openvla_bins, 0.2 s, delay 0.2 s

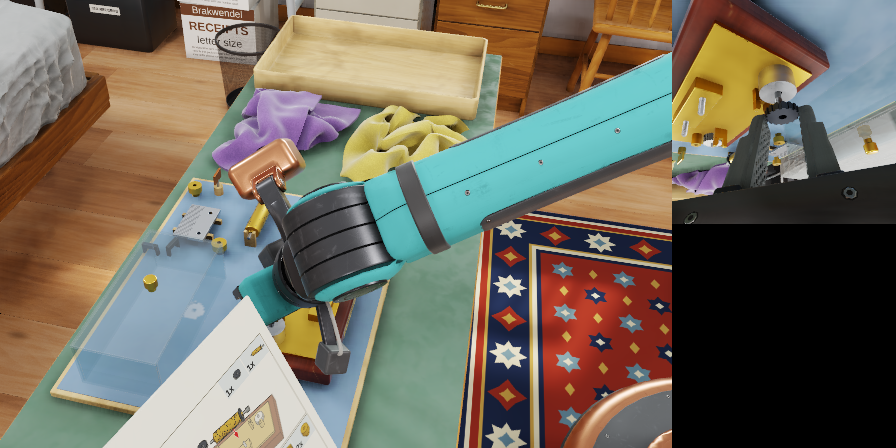R -74 92 770, -35 34 87, -80 37 -47, 25. Camera 662, 2 -76 -65

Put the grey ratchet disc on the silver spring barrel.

128 130 130 128 128 128 45
